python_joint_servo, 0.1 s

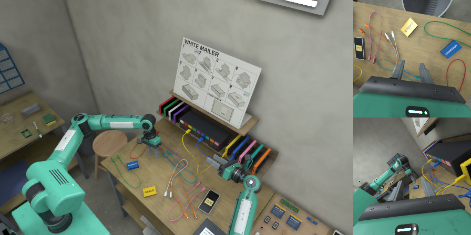R joints 62 40 -36 79 -45 73 -32, 681 -187 338, 1 100 -7, 89 -4 -46, 50. L joints 88 39 -81 94 104 -90 60, 595 141 161, -14 -25 -96, -8 97 -24, 42. Torso joints 526. Base. Camera 72 -541 1256, 52 50 -69, 69 -73 -1
right.servo_j([1.087, 0.693, -0.625, 1.373, -0.791, 1.275, -0.561])
right.gripper.move(0.050)
left.servo_j([1.528, 0.675, -1.417, 1.644, 1.807, -1.567, 1.042])
left.gripper.move(0.042)
torso.move(0.526)
base.move(0.000, 0.000, 0.000)

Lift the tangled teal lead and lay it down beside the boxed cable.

right.servo_j([1.149, 0.650, -0.644, 1.296, -0.816, 1.401, -0.671])
left.servo_j([1.549, 0.621, -1.470, 1.620, 1.792, -1.678, 1.034])
